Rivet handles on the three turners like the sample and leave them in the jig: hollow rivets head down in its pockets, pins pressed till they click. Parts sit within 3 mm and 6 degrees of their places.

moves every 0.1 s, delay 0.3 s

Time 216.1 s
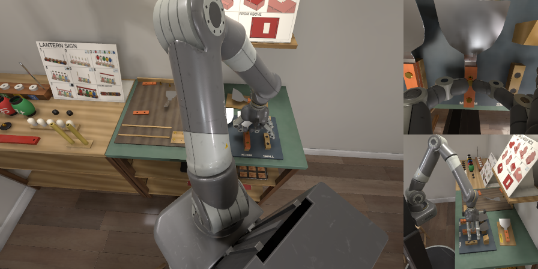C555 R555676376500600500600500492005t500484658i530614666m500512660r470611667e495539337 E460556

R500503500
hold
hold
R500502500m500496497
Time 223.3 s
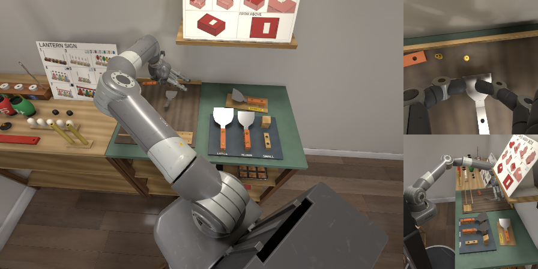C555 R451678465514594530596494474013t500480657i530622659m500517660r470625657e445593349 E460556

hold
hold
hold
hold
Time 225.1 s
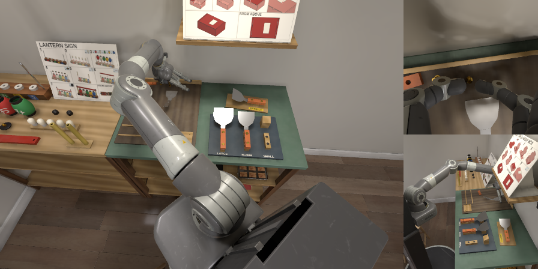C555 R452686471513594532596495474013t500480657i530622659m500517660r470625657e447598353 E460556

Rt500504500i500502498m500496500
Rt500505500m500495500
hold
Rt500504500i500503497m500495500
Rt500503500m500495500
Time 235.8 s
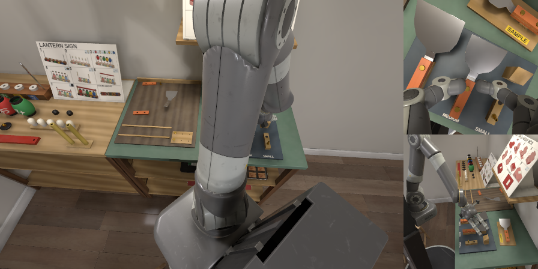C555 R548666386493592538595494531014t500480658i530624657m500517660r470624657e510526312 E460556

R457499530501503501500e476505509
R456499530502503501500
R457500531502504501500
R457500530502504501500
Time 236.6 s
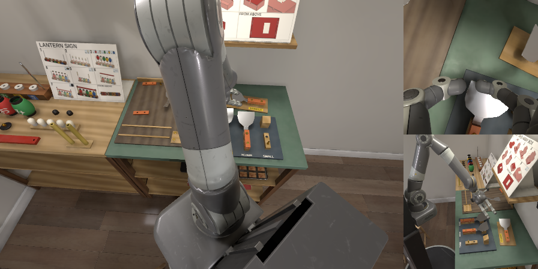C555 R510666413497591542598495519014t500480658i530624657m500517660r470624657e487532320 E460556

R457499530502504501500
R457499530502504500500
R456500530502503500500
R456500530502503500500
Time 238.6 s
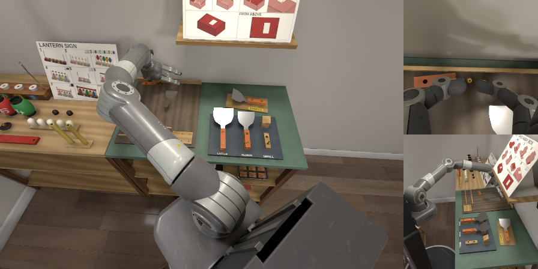C555 R437681475509587549599495490014t500480658i530624657m500517660r470624657e440597346 E460556

R501506500e498506500
R501513500
R500515500
R500511500
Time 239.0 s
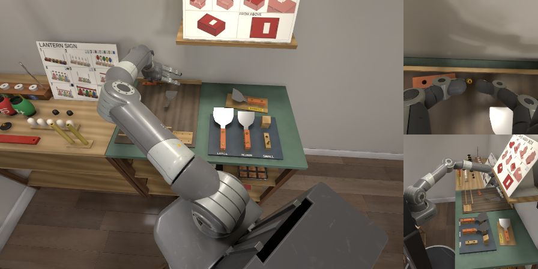C555 R437681475509586550599495490014t500480658i530624657m500517660r470624657e440597346 E460556

R501506500
hold
hold
Rt500504500m500495500
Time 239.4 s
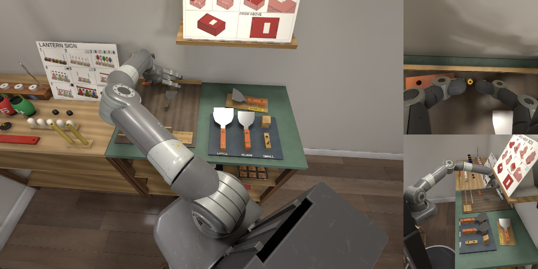C555 R437687475509586550599495490014t500480658i530624657m500517660r470624657e439600346 E460556

hold
Rt500504500m500495499
Rt500504500m500494499
Rt500504500m500495500
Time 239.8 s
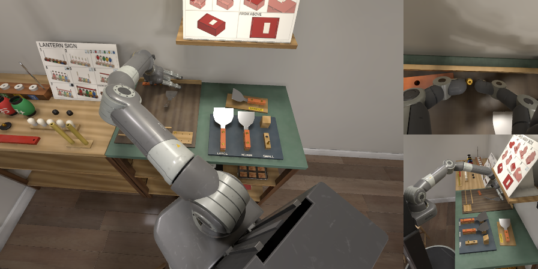C555 R437687475509586550599495490008t500483658i530624657m500514660r470624657e439600346 E460556

Rt500504500m500495500
Rt500499500m500499500
Rt500501499i500497503m500497498r500497503
Ri500494505r500495505
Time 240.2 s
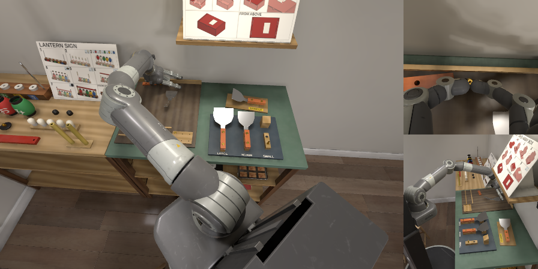C555 R437687475509586550599495490001t500486658i530624657m500510661r470624657e439600346 E460556

Rt500502498i500493506m500497498r500493506
Ri500493506r500493506
R500499499i500493505r500496503
R500492498t500502499i500495503r500496503
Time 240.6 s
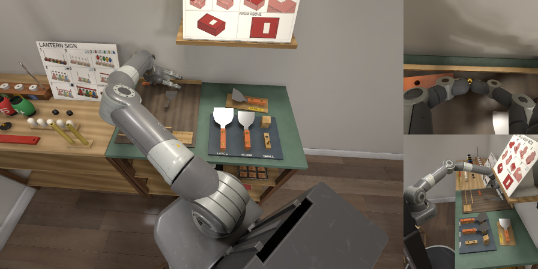C555 R437687475509586550599495490001t500486658i530619661m500509660r470620661e439600346 E460556

R499483496
R499471490500499500500i500498502r500497502
R500463483500498499500
R507460476500498498500
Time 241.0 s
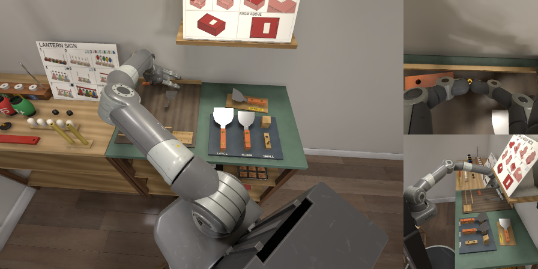C555 R437683474509586550599495490001t500485658i530612666m500509660r470615665e439597345 E460556

R516464471499498498500i500500499r500498501
R529474470499498498500i500502498r500498501
R539486469499498498500i500501499
R543495470499498498500i500499501
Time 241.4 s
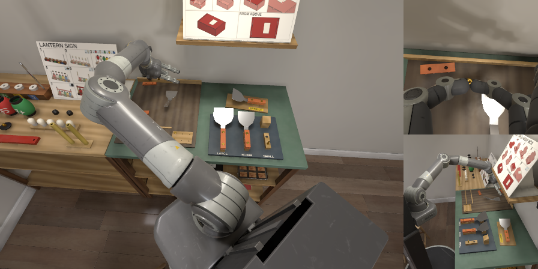C555 R442665463509586550600493494001t500485658i530611668m500509660r470612667e437581334 E460556

R544499471499498498500
R545500471499498498500
R545500472500498498500e518471490
R545500472500498498500e521472491
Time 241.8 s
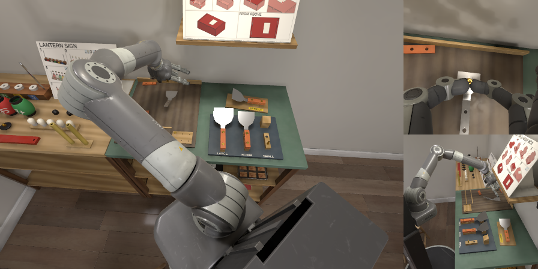C555 R458663451509586550600491497001t500485658i530611667m500509660r470611668e442565326 E460556

R544500472499499498500e527471494
R545500472499499498500e532471495
R545500472499498498500e535471495
R545500472500498498500e539472496
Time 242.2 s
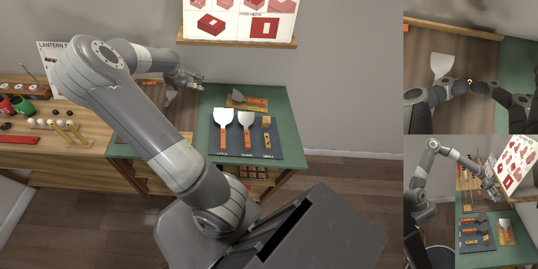C555 R478663438510586551599489500001t500485658i530611668m500509660r470611668e453551322 E460556

R545500472500498498500
R545501472499498499500
R544500472499498499500
R539500475
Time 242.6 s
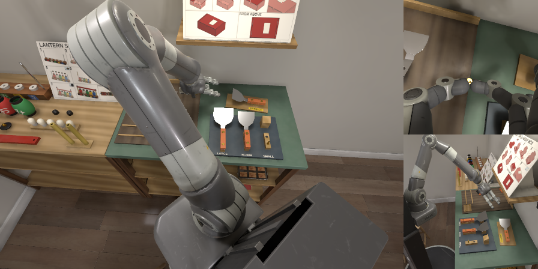C555 R500663424510585551599485504001t500485658i530611668m500509660r470611668e472537320 E460556

R534501479500499499500e534489493
R530501482500499498500
R524501485
R519501488499499499500
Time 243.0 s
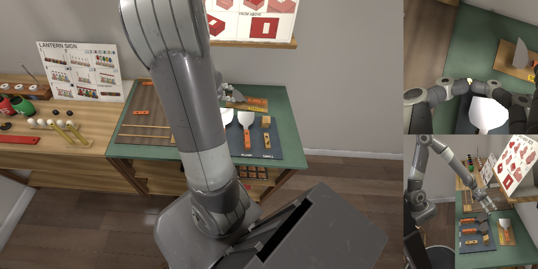C555 R515663415510585552599484506001t500485658i530611668m500509660r470611668e492529317 E460556

R516501490
R515501491
R516500490500499500500
R521500486e512497494
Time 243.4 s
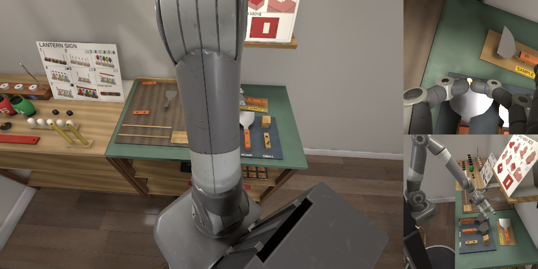C555 R524663409511585551598483508001t500485658i530611668m500509660r470611668e502527314 E460556

R527501483500499499500e503497494
R534501478501498498500e503498493
R543500474501498498500
R548500471501498498500
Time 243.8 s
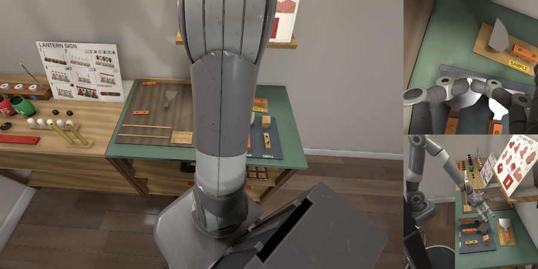C555 R532663404511586551598482509001t500485658i530611668m500509660r470611668e507526311 E460556

R546500471500497498500
R544500471
R544501471500498499500
R545502472500498498500
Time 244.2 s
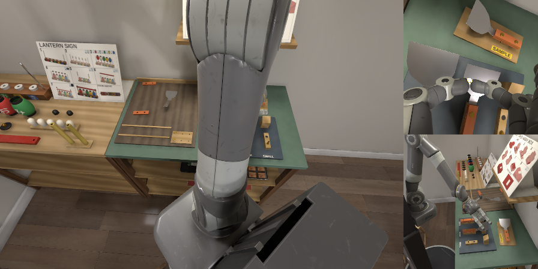C555 R551663392511584552597479513001t500485658i530611668m500509660r470611668e511524308 E460556

R544506473500498498500
R542512474500499498500
R529523481500499498500
R513532492500498498500
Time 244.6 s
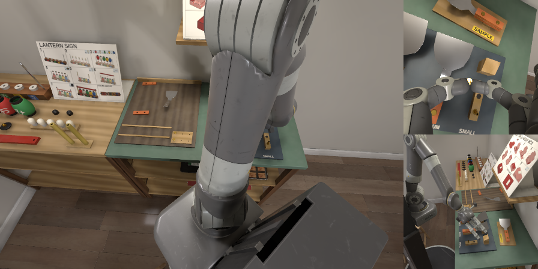C555 R571664379511584553596478516001t500485658i530611668m500509660r470611668e517525310 E460556

R504529498
R501520499
R500509499
hold
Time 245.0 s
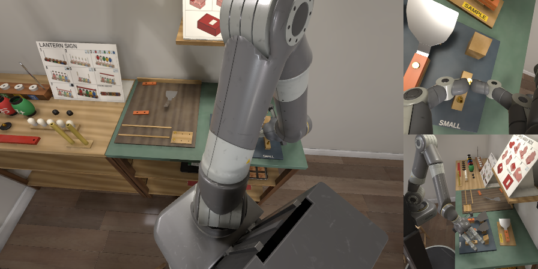C555 R579676374511584553595475518001t500485658i530611668m500509660r470611668e523532326 E460556

hold
hold
R500504499501499500500
R500507499
R500506500501500499500
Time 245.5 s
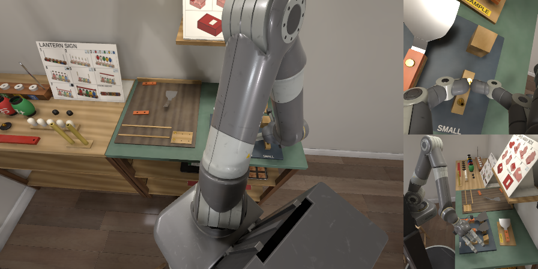C555 R579678374512584553595475518001t500485658i530611668m500509660r470611668e523534329 E460556

R499503500
R499502500
R499502500
R498501500
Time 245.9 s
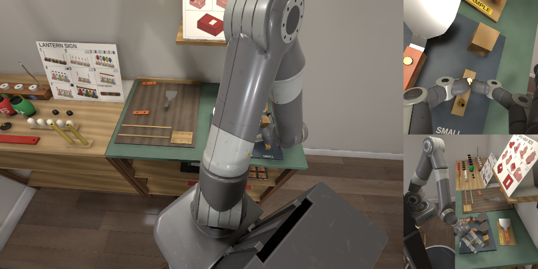C555 R579681374512583555595474518001t500485658i530611668m500509660r470611668e524536332 E460556

R497500499
R498500499
R499501500500500501500
R501501501499500506500
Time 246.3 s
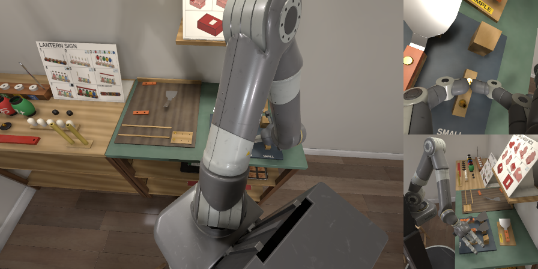C555 R578681374512583555595474518000t500486658i530611668m500509660r470611668e524536333 E460556

R503501501498500511500
R504501500497500513500
R503500500497500513500
R502500500498500508500
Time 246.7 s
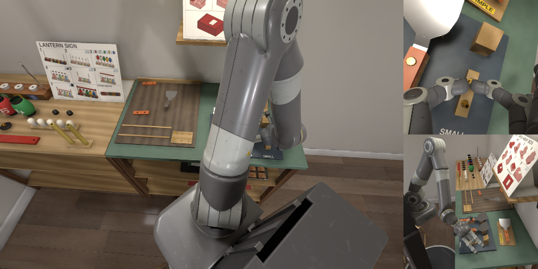C555 R578681374507584554596480518000t500485658i530611668m500509660r470611668e527537333 E460556

hold
hold
hold
hold
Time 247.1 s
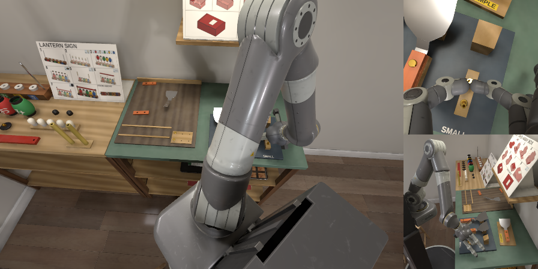C555 R579682374495586551598495519000t500485658i530611668m500509660r470611668e531538333 E460556

Rt500501500m500499500
Rt500499500m500501500
Rt500497500m500502500
Rt500496500m500504500
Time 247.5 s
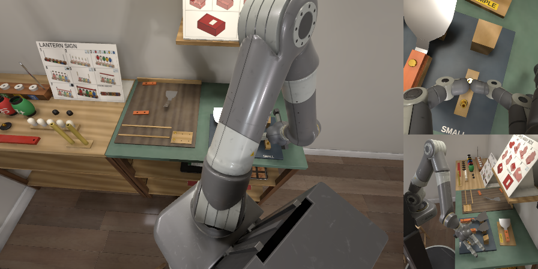C555 R579682374495586551598495519000t500485658i530611668m500509660r470611668e531538333 E460556

Rt500494500i500506496m500508500r500506496
Rt500496500i500510493r500510493
Ri500510492r500511492
Ri500507494r500508494
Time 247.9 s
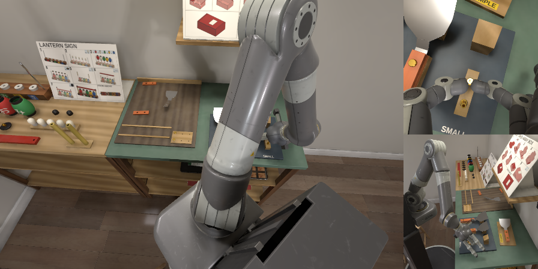C555 R579682374495586551598495519006t500483658i530611668m500512660r470611667e531538333 E460556

Ri500505496r500504496
Rr500502498
Ri500504496r500503497
Ri500502498
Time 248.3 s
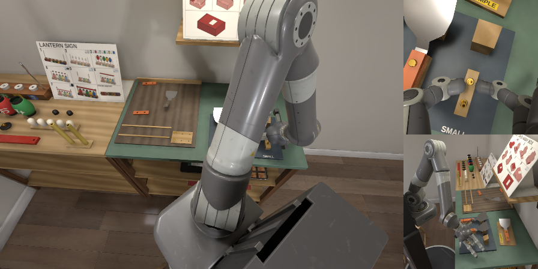C555 R579682374495586551598495519015t500480658i530621661m500518660r470622659e531538333 E460556

hold
Rr500505496
R500499500t500496500m500505500
R500492500500499500500r500502498
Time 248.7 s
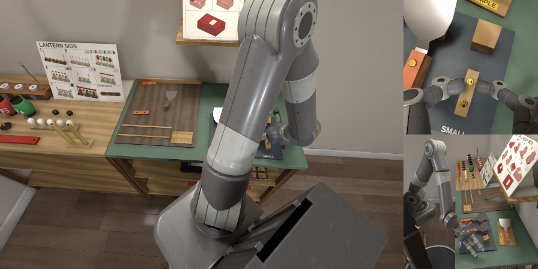C555 R579682374495586551598495519015t500479658i530624657m500518660r470622660e531538333 E460556

R499483500500498500500
R497472501498494500500
R492466503496490499500
R476472507495489499500
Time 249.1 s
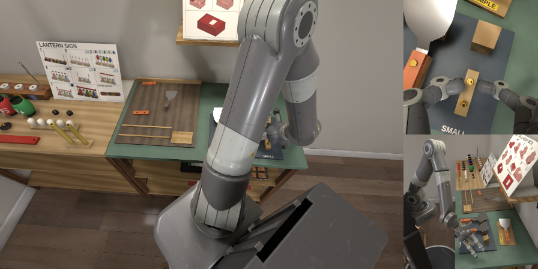C555 R579679374494586551598495519022t500477658i530624657m500522660r470625657e529536330 E460556

R459482511495488499500
R450491514496488498500
R449497514496490498500
R448500514496490499500
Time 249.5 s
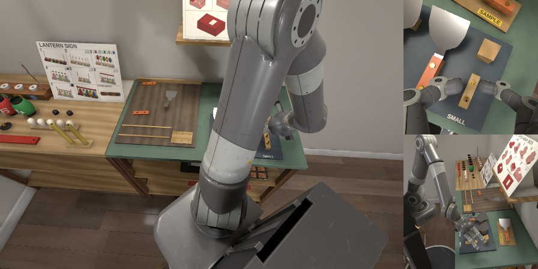C555 R571667376489588545594495533024t500476658i530624657m500522660r470625657e520529318 E460556

R448500515496489499500
R448499515497489498500
R448499514497489498500
R448500513496489498500
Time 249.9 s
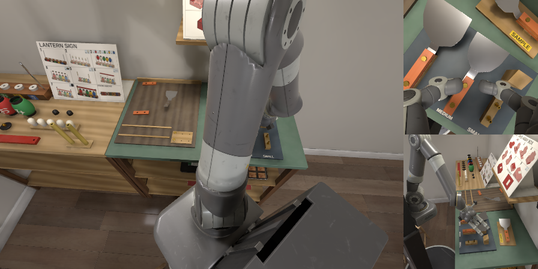C555 R548666382485591538587495548024t500476658i530624657m500522660r470625657e513526313 E460556

R448500514497489498500
R448499515497489498500
R448499514497489497500
R448500514497489497500
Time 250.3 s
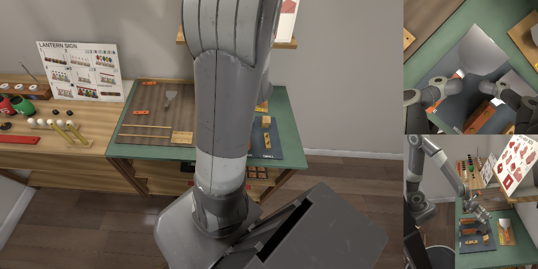C555 R525666388482594530578495563024t500476658i530624657m500522660r470625657e506526311 E460556

R448500514497489498500
R448499514498489498500
R448500514498489497500
R448500514498489497500
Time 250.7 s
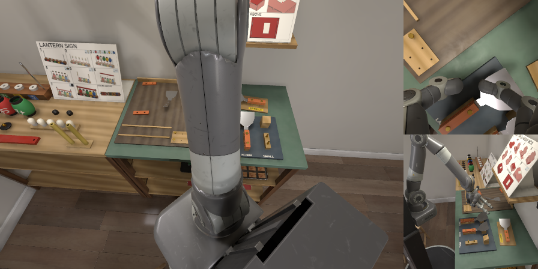C555 R502666395482596522566495575024t500476658i530624657m500522660r470625657e497527314 E460556

R448500515498489497500
R449499514498489497500
R448499514498489496500
R447500514499489496500
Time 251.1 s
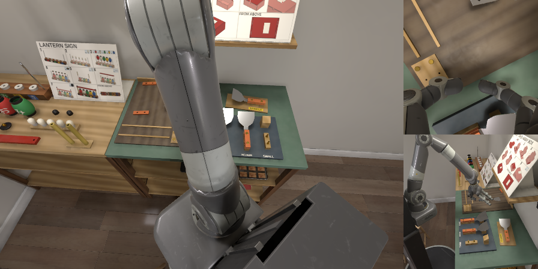C555 R479666401484597515552495585024t500476658i530624657m500522660r470625657e486531318 E460556

R447500514499490497500
R448500513499490497500
R448500514499489496500
R448501514499489497500
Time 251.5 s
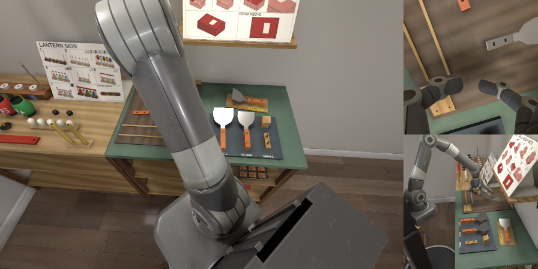C555 R456666407488599510537495593024t500476658i530624657m500522660r470625657e473538323 E460556

R449502514500490497500
R452509513500489496500
R456519511500487496500
R471531507500487496500e476531513
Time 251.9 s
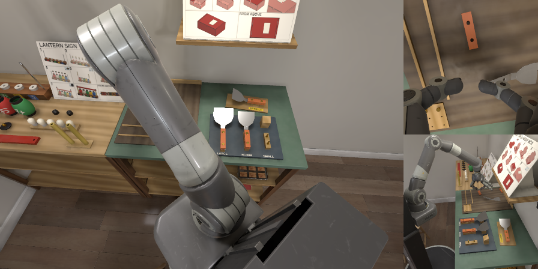C555 R433666413492600506521495598024t500476658i530624657m500522660r470625657e461548328 E460556

R489537504500490496500
R498530501501494498500
R501519501501497500500
R501508500
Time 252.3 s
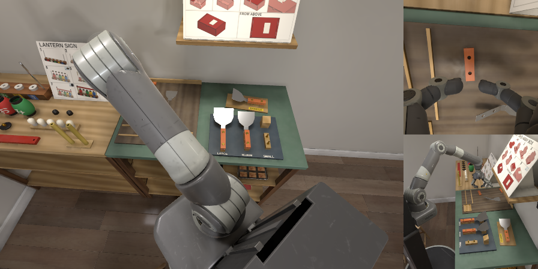C555 R418676417499600504502496600024t500476658i530624657m500523660r470625657e451562334 E460556

hold
hold
hold
R500507500
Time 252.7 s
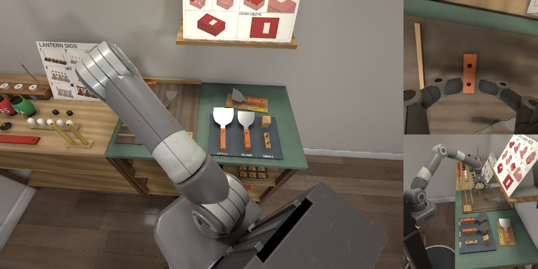C555 R418684417500600505498495600024t500476658i530624657m500523660r470625657e450564335 E460556

R499514500500499500500
R499515500
R500511500
R501506500
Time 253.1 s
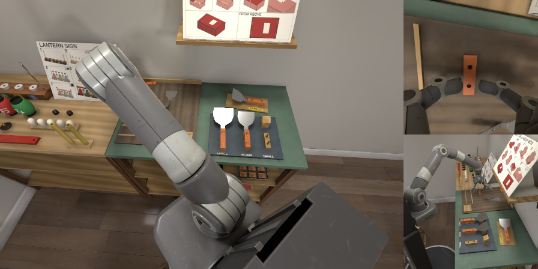C555 R417687417500600505497495600024t500476658i530624657m500523660r470625657e449565336 E460556

hold
R500500500
Rt500506500m500496500
Rt500507500m500495500
